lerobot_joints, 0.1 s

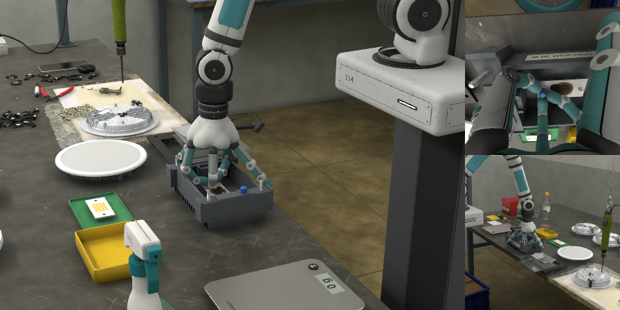R joints 18 34 127 7 17 -54, 449 -119 34, 4 2 -100, 87 48 5, 15, tips 0 -16 133, 111 -36 131, 9 13 133, -9 12 133, -113 -37 129. Torso joints 677. Camera 1080 1187 716, -42 -82 -39, -89 46 0
{"j1.pos": 18.3, "j2.pos": 34.0, "j3.pos": 127.1, "j4.pos": 6.8, "j5.pos": 17.1, "j6.pos": -53.7, "grip.pos": 9, "thumb_x.pos": 0.0, "thumb_y.pos": -15.6, "thumb_z.pos": 132.6, "index_x.pos": 111.1, "index_y.pos": -36.1, "index_z.pos": 130.7, "middle_x.pos": 9.2, "middle_y.pos": 12.6, "middle_z.pos": 132.7, "ring_x.pos": -8.8, "ring_y.pos": 12.5, "ring_z.pos": 132.7, "little_x.pos": -113.0, "little_y.pos": -37.0, "little_z.pos": 128.7, "t1.pos": 677.1}

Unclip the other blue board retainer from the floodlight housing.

{"j1.pos": 18.1, "j2.pos": 34.2, "j3.pos": 126.8, "j4.pos": 6.7, "j5.pos": 17.2, "j6.pos": -53.5, "grip.pos": 8, "thumb_x.pos": 0.0, "thumb_y.pos": -14.1, "thumb_z.pos": 132.6, "index_x.pos": 112.0, "index_y.pos": -36.2, "index_z.pos": 130.1, "middle_x.pos": 8.2, "middle_y.pos": 11.6, "middle_z.pos": 132.7, "ring_x.pos": -8.2, "ring_y.pos": 11.2, "ring_z.pos": 132.6, "little_x.pos": -112.9, "little_y.pos": -36.8, "little_z.pos": 128.5, "t1.pos": 677.0}
